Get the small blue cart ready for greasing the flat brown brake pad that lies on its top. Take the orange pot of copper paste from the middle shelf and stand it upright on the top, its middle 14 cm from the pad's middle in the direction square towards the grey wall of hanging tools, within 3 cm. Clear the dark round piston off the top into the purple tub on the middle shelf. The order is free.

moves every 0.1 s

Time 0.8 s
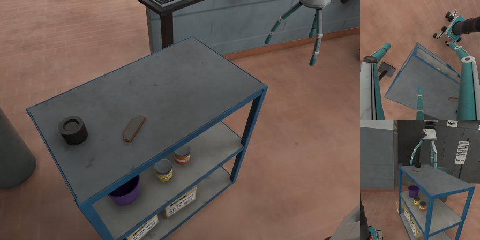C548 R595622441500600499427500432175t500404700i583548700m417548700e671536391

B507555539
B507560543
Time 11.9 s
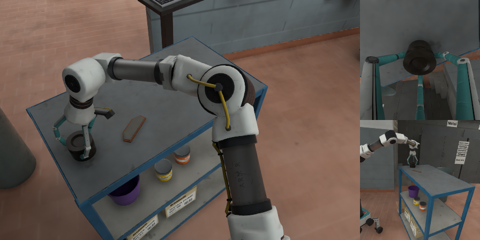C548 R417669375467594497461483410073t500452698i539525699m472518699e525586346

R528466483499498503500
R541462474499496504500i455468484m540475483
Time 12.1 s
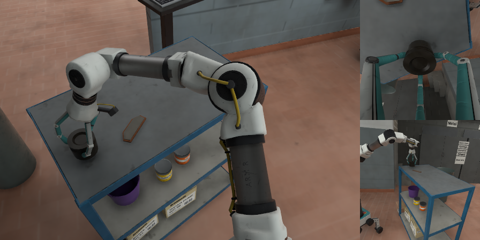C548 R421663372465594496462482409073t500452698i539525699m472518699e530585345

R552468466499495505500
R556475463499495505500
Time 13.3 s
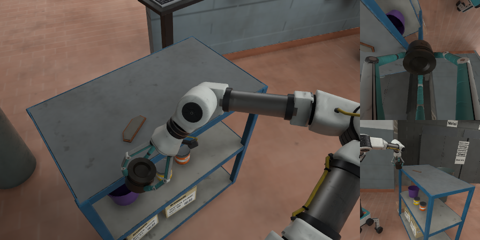C548 R472664343443581486482471406073t500451698i540524699m473517698e597598330

R541555499496503513500
R531561506497506513500
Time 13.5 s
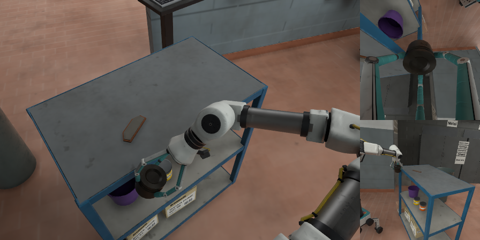C548 R478673344436575485482467407073t500451698i540524699m473517698e606604324

R521565510497509512500
R512567513498512511500e517543493
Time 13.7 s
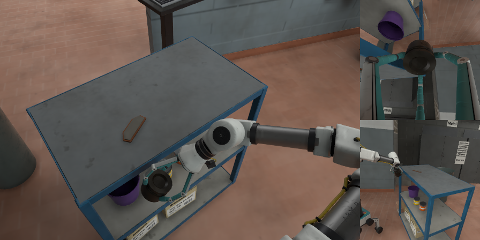C548 R481684346429570488480464409073t500451698i540524699m473517698e612611321

R503568514499515510500e510544500
R495567515500518509500e504543506
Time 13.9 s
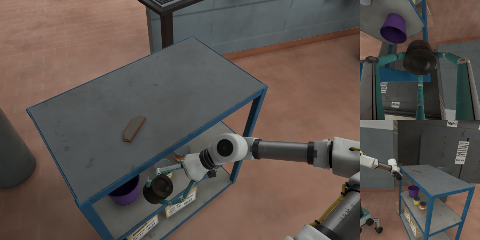C548 R481696349424565494475462411073t500451698i540524699m473517698e614619320

R488564514500520508500e495542513
R480560514500522507500i455468484m537475485e488539521
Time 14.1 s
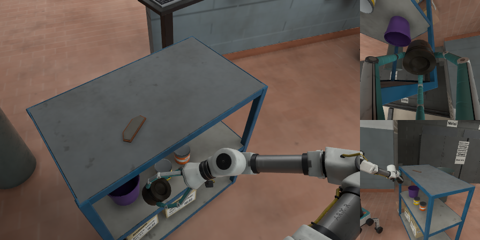C548 R478707352421561503466460415073t500451698i540524699m473517698e614626322

R475555516501523506500
R469548518501524505500
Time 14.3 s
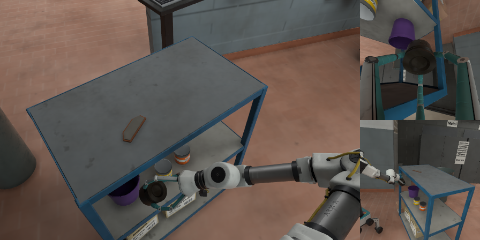C548 R474716356419557514457458420073t500450698i541523699m474517698e611632326

R464541521501524504500
R458532526501524503500e432503558
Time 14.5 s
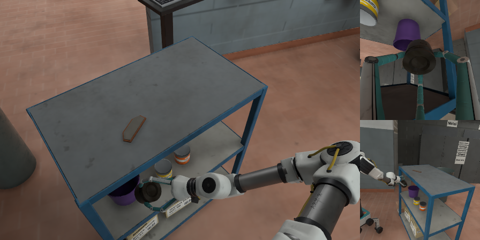C548 R467724361421555525447457427073t500450698i541523699m474517698e604636334

R453524531501524502500i454470484m535476485e420500557
R453517532501522501500
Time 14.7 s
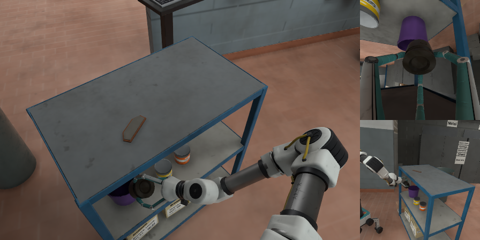C548 R460728368424554536438457434073t500450698i541523699m474517698e591635344

R458510529501519501500
R469503522501514500500
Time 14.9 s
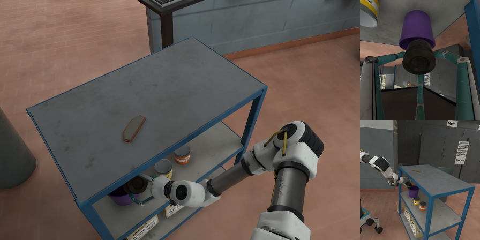C548 R453730374428554544432458441073t500450698i541523699m474517698e579637351

hold
Rm534475485
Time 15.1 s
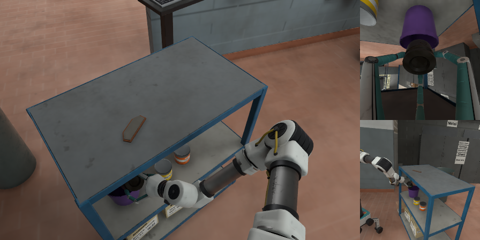C548 R451730376430554547429458444073t500450698i541523699m474517698e574639353

R499496499
hold
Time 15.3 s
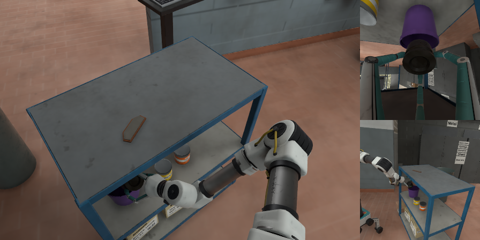C548 R450730376431554548429458444073t500450698i541523699m473516698e573639353

hold
hold
hold
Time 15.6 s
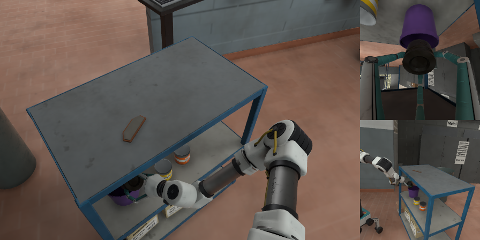C548 R450730376431554548429458444073t500450698i541523699m473516698e573639353

R500496499
R499496499
hold
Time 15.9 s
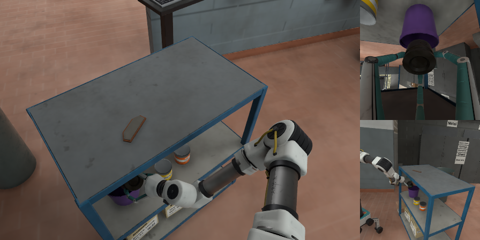C548 R450730376431554548429458444073t500450698i541523699m473516698e573639353

hold
Rm534474486
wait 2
R491502507
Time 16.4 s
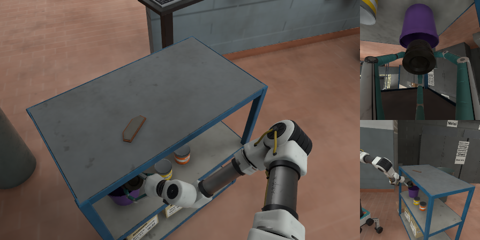C548 R450730376431554548429458444073t500450698i541523699m473516698e573639353

R480507515
R469516523499500499500
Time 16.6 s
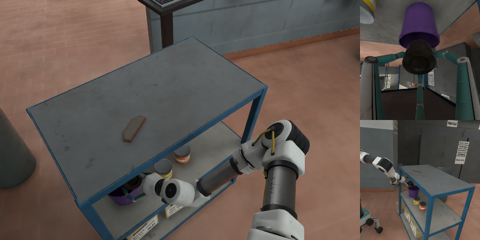C548 R447731378430554548429458444073t500450698i541522699m473516698e570640354

R464524526
R466530524499501498500
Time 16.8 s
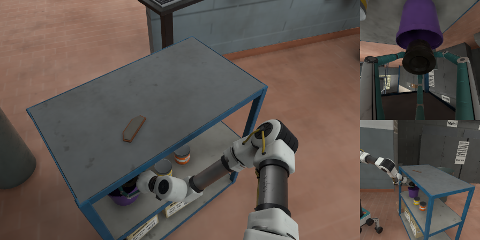C548 R441735383431555547429458444073t500450698i541523699m473516698e564642356

R470533521499501498500
R478530515e461513506
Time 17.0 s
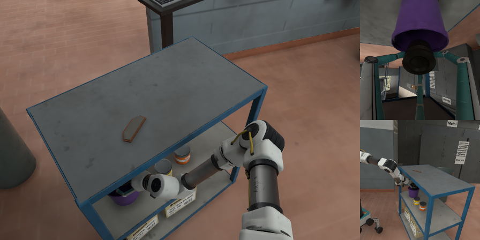C548 R437740386431556547428458445073t500450698i541522699m473516698e556645358

R485525510499500499500
R490518506499500499500
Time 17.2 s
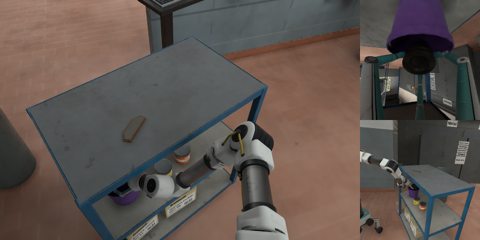C548 R432747389432556547428458445073t500450698i541522699m473516698e550647359

R494513504t501538493m533474486
R497506501
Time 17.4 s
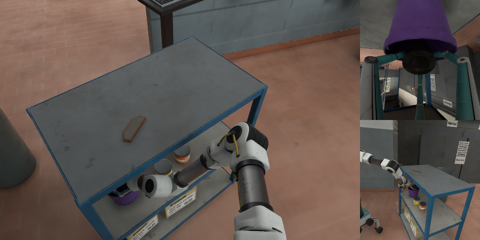C548 R431749390432557546427458445073t500450698i541522699m473516698e547648359

R499501499
hold
